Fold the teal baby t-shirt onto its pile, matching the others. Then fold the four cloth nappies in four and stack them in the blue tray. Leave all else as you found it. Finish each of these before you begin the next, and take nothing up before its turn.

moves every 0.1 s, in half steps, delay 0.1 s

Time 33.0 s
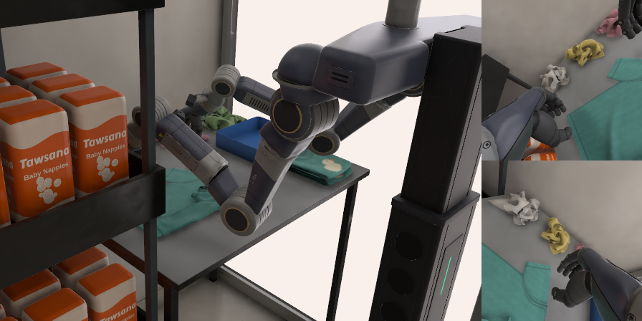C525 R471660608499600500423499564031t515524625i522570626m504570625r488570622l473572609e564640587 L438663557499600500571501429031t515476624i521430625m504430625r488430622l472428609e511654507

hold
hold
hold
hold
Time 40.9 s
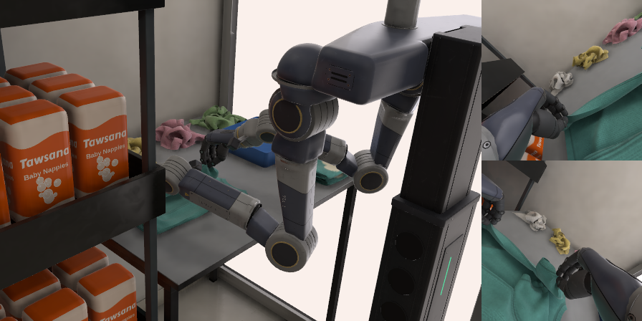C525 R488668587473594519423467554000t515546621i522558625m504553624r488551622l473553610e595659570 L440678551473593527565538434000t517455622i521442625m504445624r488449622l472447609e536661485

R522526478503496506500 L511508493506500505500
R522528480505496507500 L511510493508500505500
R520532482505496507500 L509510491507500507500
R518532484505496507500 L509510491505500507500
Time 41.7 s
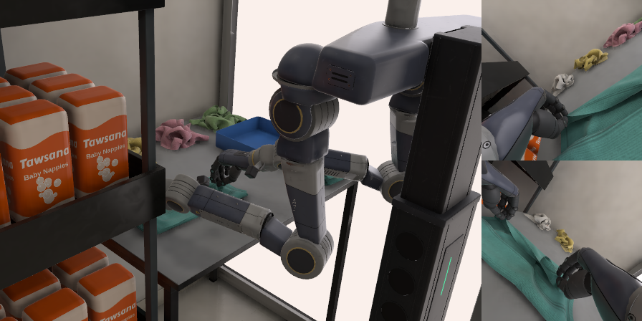C525 R494678580464591523423458548000t515546621i522558625m504553623r488551622l473553610e609661562 L443681549467588533562547438000t517455622i521442625m504445624r488449622l472447609e542660479

hold
hold
hold
hold
R508504497 L507500495
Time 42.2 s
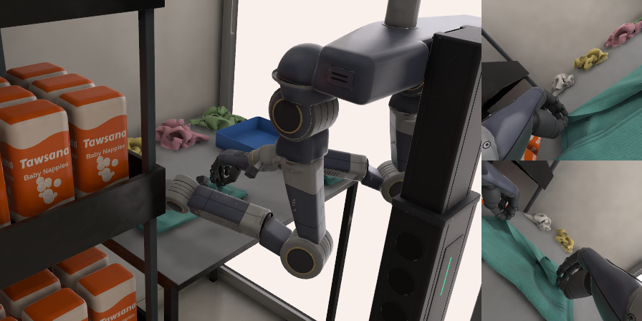C525 R494678580464591523423458548000t515546621i522558625m504553623r488551622l473553610e609661562 L442681549467588533562547437000t517455622i521442625m504445624r488449622l472447609e542660480

R513506495t502511496 L511500491
R511504495t501506498i499491497m500501500r500501500l500501500 L511500491t500493497i499509497m500503499r500499500l500499500
Rt500496501i499497499m500504501r500506500l500505500 Lt499503501i500503499m500498500r500494500l500494500
Rt500489503i499501500m500506502r500508500 Lt499510503i500499500m500495501r500492500l500493500
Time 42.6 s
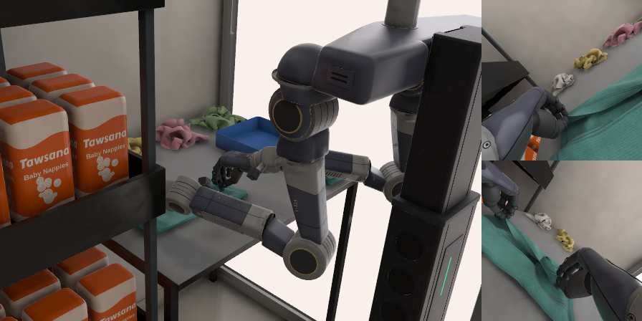C525 R495679580464591523423458548000t515546622i522558626m504553624r488552622l473554610e611661561 L444681547467588533562547437000t517455622i521442625m504445625r488448622l472447609e544660478

Rt500488503i500502500m500506502r500507500l500505500 Lt499511503r500493500l500493500
Rt500490502l500505500 Lt499509502
Ri500504500m500504500r500504500l500506500 Lt499506500i500496500m500497500r500496500l500496500
Rt500497500 Lt500503500i500497500m500497500l500497500
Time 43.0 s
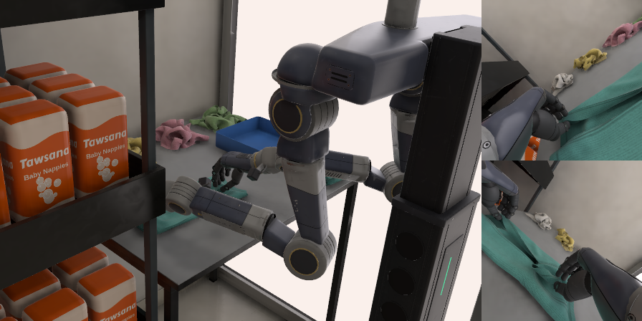C525 R495679579464591523423458548010t515534624i521559626m504559626r488560622l473560609e611661561 L444681547467588533562547437010t515466625i521441625m504441625r488440622l472439609e544660478

R502498498 L502498498
hold
Rt500497500i500503500m500503500r500503500l500503500 Lt500503500i500497500m500497500r500497500l500497500
hold
R504500498i500502500 Lt500502500
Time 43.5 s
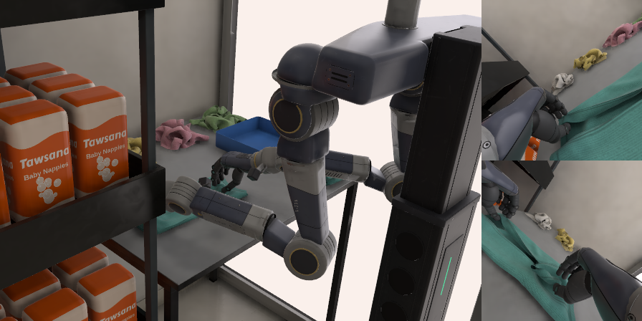C525 R496679579464591523423458548017t515531624i521563625m504563625r488563622l473565610e611661561 L444681547467588533562547437017t515469625i521438625m504437625r488437622l472435609e544660478

hold
Rt500497500i500503500m500503500r500503500l500503500 Lt500503500i500497500m500497500r500497500l500497500
L504498498
Ri500502500 Lt500502500m500498500
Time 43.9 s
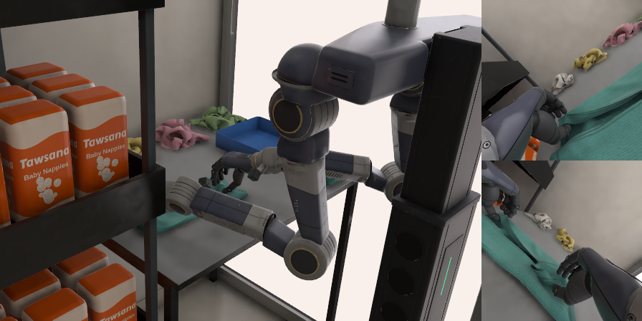C525 R496679579464591523423458548022t515529624i521565625m504565625r488566622l472567610e612661560 L444681547467588533562547437022t515472625i521435625m504435625r488434622l472433609e544660478

hold
R502496498t500498500i500501500m500501500r500501500l500502500 L502498498t500501500i500499500m500499500r500499500l501498500
R507490495498500498500 L507490495498500498500
R513484491495500493500t500497500i500502500m500502500r500502500l500503500 L513482489494500495500t500503500i500498500m500498500r500498500l500497500
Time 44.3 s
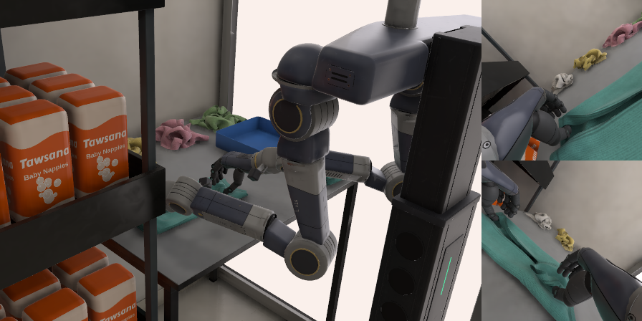C525 R496679579464591523423458548027t515526624i521567625m504568625r488568622l472570610e611661560 L444681547467588533562547437026t515474625i521432625m504432625r488432622l472430609e544660478

R515480489495500493500t500498500i500502500 L516480485493500493500m500498500
R515478491495498491500 L516478485493500493500l500499500
R515470508493494485500 L515466487487502489500
R516460526490490481500 L515456491484502482500
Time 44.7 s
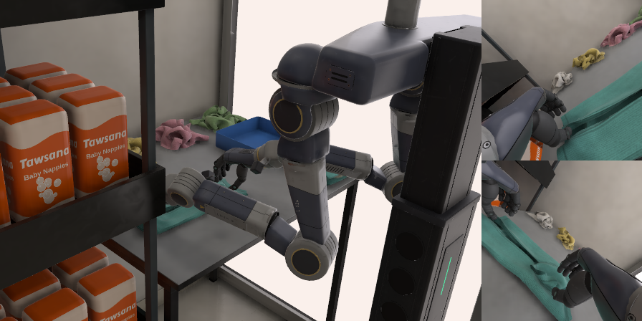C525 R499675577469593519421464549031t515524624i521570625m504570625r488570622l472573610e611661561 L447677544471591529564541436031t515476625i521431625m504430625r488430622l472427609e545660478

R515454534488488479500 L515450491480500480500
R517454534488486479500 L515450491480500480500
R517454532490486479500 L517448492480500482500
R517452532490486479500e444486555 L517448492480500482500
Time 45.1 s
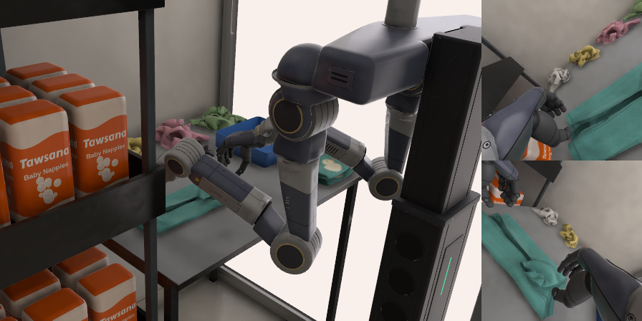C525 R502667583483598509412480544031t515524624i521570625m504570625r488570622l472573610e602661566 L451668542484597516569523431031t515476625i521430625m504430625r488430622l473427609e536661485

R515452532488486479500 L517450492480500480500
R515458530490488479500 L515454493482500482500
R510474517493492487500 L509470495487500489500
hold
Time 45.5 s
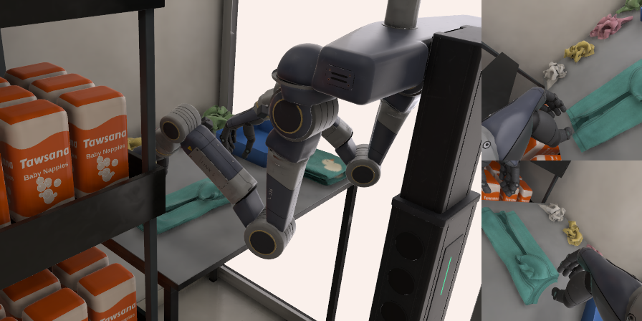C525 R506657590498600501407498536031t515524624i521570625m504570625r488570622l472573610e590657578 L454657540498600502571503429031t515476625i521430625m504430625r488430622l473427609e523660496

L504498498
R502498498
R498498498500498500500 L504500500
R485502486500488500500 L510504497504500502500
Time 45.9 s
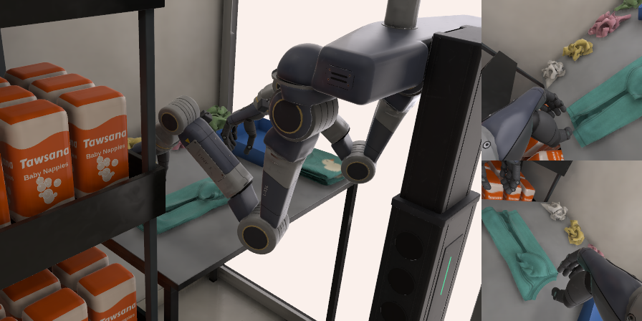C525 R506656590500600500406500534031t515524624i521570625m504570625r488570622l472573610e589656579 L455656539500600500571500429031t515476625i521430625m504430625r488430622l473427609e521659498

R473504471500478500500 L521508492507500507500
R467506465502474500500 L525510488509500509500
R466504462502474500500 L525508486509500509500
R465504464500474500500 L523508486509500509500
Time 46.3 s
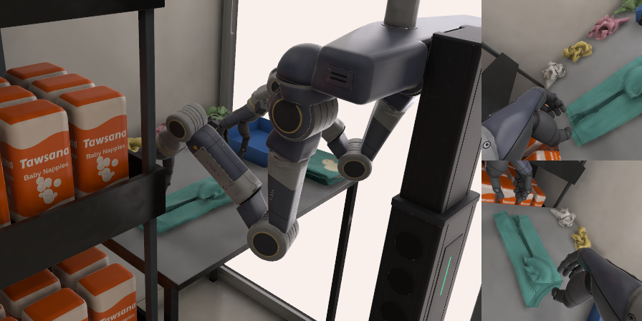C525 R501657586500600500402500521031t515524624i521570625m504570625r488570622l472573610e586655580 L458658538496600504571506429031t515476625i521430625m504430625r488430622l473427609e527661492

R465504466500472502500 L525510490509500507500
R467506467500472502500 L525510490507500507500
R467506465500474500500 L525510488507500509500
R467506465500474500500 L525510488509500509500
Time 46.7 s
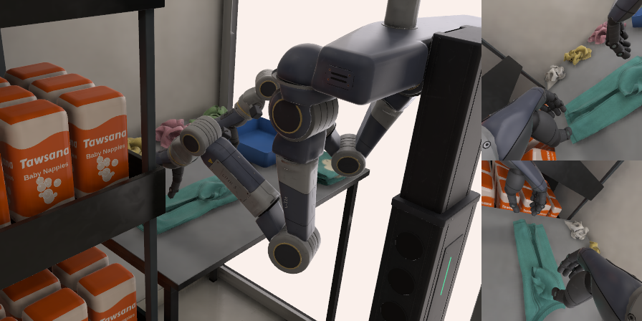C525 R493658578500600500400500500031t515524624i521570625m504570625r488570622l472573610e581653582 L463660536490599510570514430031t515476625i521430625m504430625r488430622l473427609e538661483

R467504467500474502500 L525510488509500509500
R467504465498474502500 L525510488507500509500
R465504464498474500500 L525510490507502507500
R465504466500472500500 L525510490509502507500
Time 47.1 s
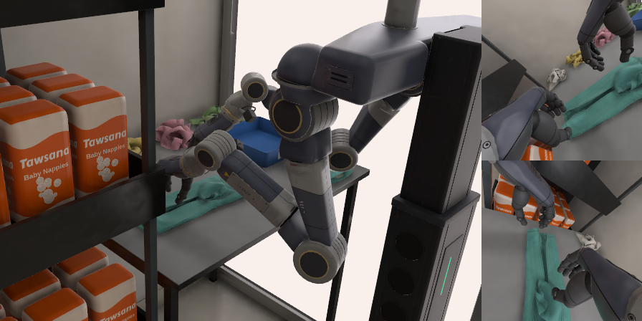C525 R486659570500600500402500480031t515524624i521570625m504570625r488570622l472573610e575649583 L468662534483597516569523431031t515476625i521430625m504430625r488430622l473427609e550658473

R465504466500472502500 L525510488509500509500
R467504465500474502500 L525510488509500509500
R467504467500474502500 L525510488509500509500
R467506467500474502500 L525510488509500509500
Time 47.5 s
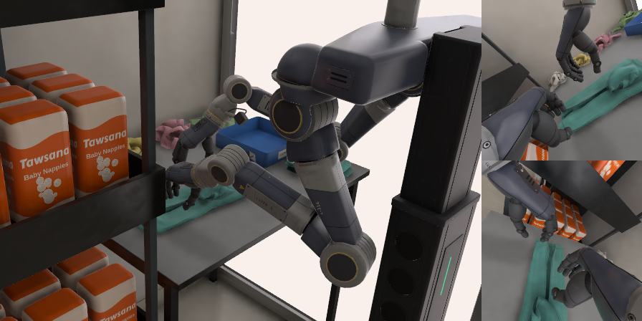C525 R478661562500600500408500461031t515524624i521570625m504570625r488570622l472573610e568645584 L473664532477595523566532433031t515476625i521430625m504430625r488430622l473427609e561652463

R467506465500474502500 L525510490507500509500
R467504465500474500500 L525510490507500507500
R467504467500472500500 L525510490509500507500
R467504467500472502500 L525512490509500509500
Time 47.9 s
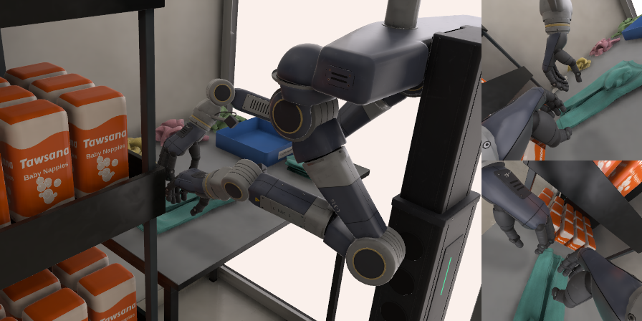C525 R470662555500600500418500443031t515524624i521570625m504570625r488570622l472573610e560639583 L478666530472592528564540435031t515476625i521430625m504430625r488430622l473427609e571644455

R469504467500476502500 L523510488507500509500
R482500480498486500500 L515506491506500505500
hold
R502498500500500502500
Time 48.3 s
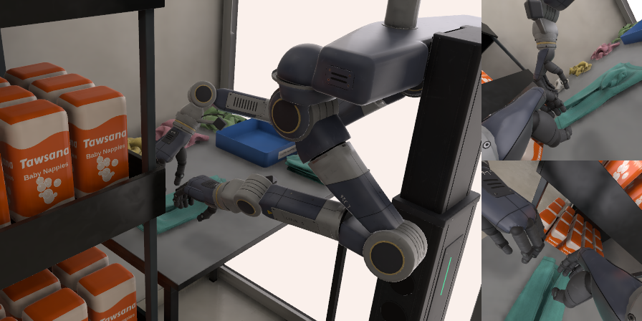C525 R463663548501600500429500430031t515524624i521570625m504570625r488570622l472573610e553632580 L481668528467588533562547437031t515476625i521430625m504430625r488430622l473427609e575635447

hold
B501501500
B504509500
B508521500
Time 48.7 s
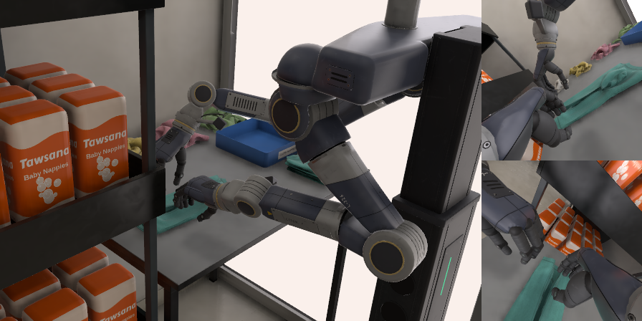C525 R463663548500600500429500429031t515524624i521570625m504570625r488570622l472573610e553633580 L481669528467588534562547437031t515476625i521430625m504430625r488430622l473427609e575635447

R496502498 B512530500
B512529500
B508519500
hold
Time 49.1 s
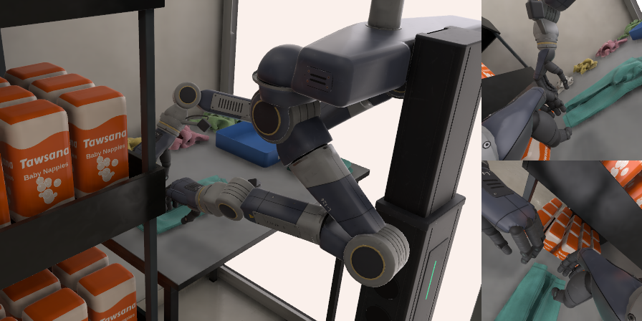C525 R452663544500600500429500430031t515524624i521570625m504570625r488570622l472573610e542633576 L470669524467588534562547438031t515476625i521430625m504430625r488430622l473427609e564635442

hold
hold
hold
hold
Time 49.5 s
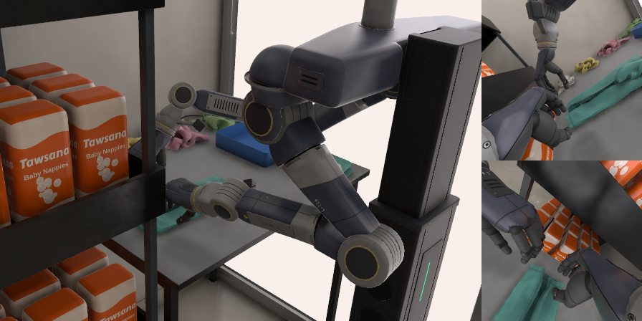C525 R452663544499600500429499430031t515524624i521570625m504570625r488570622l472573610e541633576 L470668524466588533562547437031t515476625i521430625m504430625r488430622l473427609e563635442

hold
hold
hold
hold
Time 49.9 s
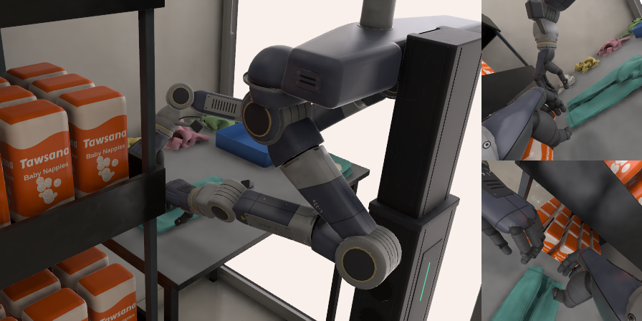C525 R450663543500600500429500430031t515524624i521570625m504570625r488570622l472573610e540633575 L468669523467588534562547437031t515476625i521430625m504430625r488430622l473427609e562635442

R502502500
R497518494498500502500
R495536489r500501500
R495546489498500504500
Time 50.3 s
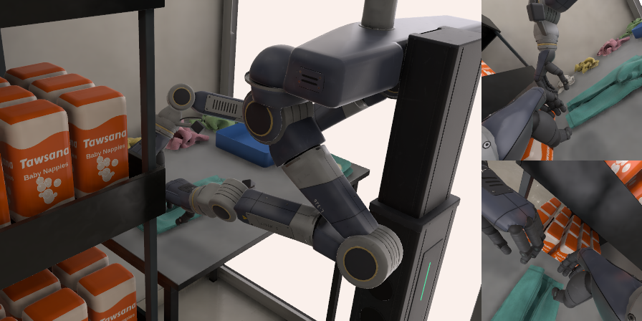C525 R450665543499600499429499430031t515524624i521570625m504570625r488570622l472573610e541633575 L469669523467588534562547437031t515476625i521430625m504430625r488430622l473427609e562635442

R495546491498500504500
R497544490498500504500
R497542490498500504500
R499532494
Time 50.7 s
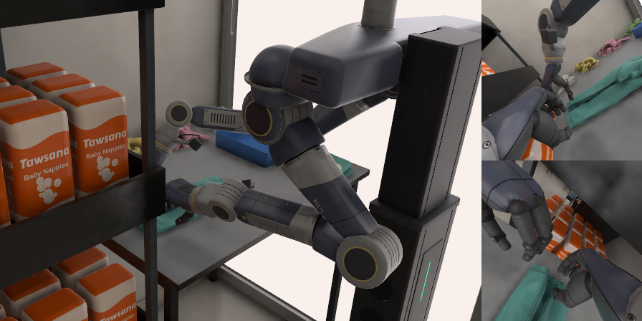C525 R449675541497600497429496430032t515523624i521570625m504570625r488571622l472573610e542635572 L469669523467588534562547437031t515476625i521430625m504430625r488430622l473427609e562635442

R500520500498500502500
R502514500
R502516500
R502514500
